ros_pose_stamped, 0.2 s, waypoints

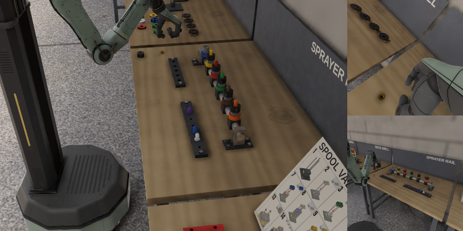R 516 268 890, -13 -5 -99, 94 32 -14, 14, tips 22 33 129, 23 80 131, 8 52 90, -13 49 80. Base. Camera 502 -1509 1685, 2 82 -58, 100 -3 -1
pose: {position: {x: 0.5158, y: 0.2679, z: 0.8895}, orientation: {x: -0.580, y: -0.812, z: 0.059, w: 0.039}}
gripper: {position: 0.0145}
thumb: {thumb_x: 0.0223, thumb_y: 0.0326, thumb_z: 0.1290}
index: {index_x: 0.0233, index_y: 0.0801, index_z: 0.1308}
middle: {middle_x: 0.0080, middle_y: 0.0522, middle_z: 0.0896}
ring: {ring_x: -0.0133, ring_y: 0.0485, ring_z: 0.0795}
base: {forward: 0.0000, left: 0.0000, turn_left: 0.000}

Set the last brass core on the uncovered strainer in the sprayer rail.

pose: {position: {x: 0.4886, y: 0.2919, z: 0.8306}, orientation: {x: -0.567, y: -0.819, z: 0.070, w: 0.051}}
thumb: {thumb_x: 0.0224, thumb_y: 0.0327, thumb_z: 0.1290}
index: {index_x: 0.0234, index_y: 0.0800, index_z: 0.1309}
middle: {middle_x: 0.0080, middle_y: 0.0523, middle_z: 0.0897}
ring: {ring_x: -0.0133, ring_y: 0.0485, ring_z: 0.0796}
base: {forward: 0.0007, left: 0.0000, turn_left: 0.000}
